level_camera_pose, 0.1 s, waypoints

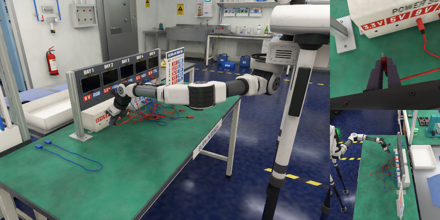R -264 519 1061, -42 86 29, 54 -1 84, 10. Base. Camera 587, 0 39 92, 100 1 0
R434630515458586529554499584010 B500500500

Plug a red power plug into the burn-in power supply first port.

R423635519456586526551500586000
